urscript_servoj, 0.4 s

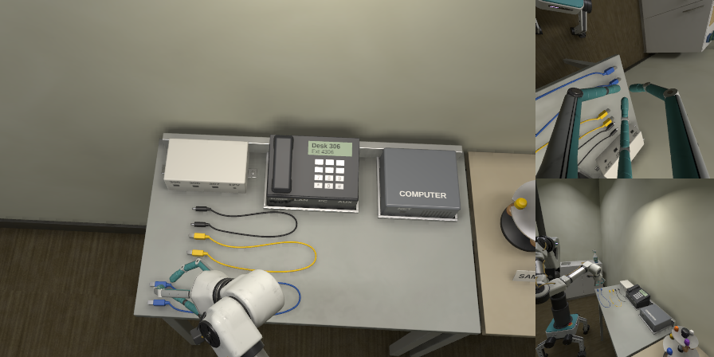R joints 23 51 -37 127 79 -69 -4, 445 -71 112, 4 67 -75, 55 61 57, 21, tips 0 -17 199, 15 8 200, -15 8 200. Torso joints 422. Base. Camera 266 -347 1248, 38 12 -92, 29 -96 -1
servoj([0.4065, 0.8926, -0.6476, 2.2171, 1.3827, -1.2127, -0.0729])
rq_move(225)
set_thumb([0.000, -0.017, 0.199])
set_index([0.015, 0.008, 0.200])
set_middle([-0.015, 0.008, 0.200])
set_torso([0.422])
set_base([0.000, 0.000, 0.0000])

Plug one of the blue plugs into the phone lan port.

servoj([0.3959, 0.8913, -0.6463, 2.2177, 1.3923, -1.2489, -0.0276])
set_thumb([0.000, -0.017, 0.200])
set_index([0.015, 0.008, 0.199])
set_middle([-0.015, 0.008, 0.199])
set_base([0.000, 0.000, -0.0001])
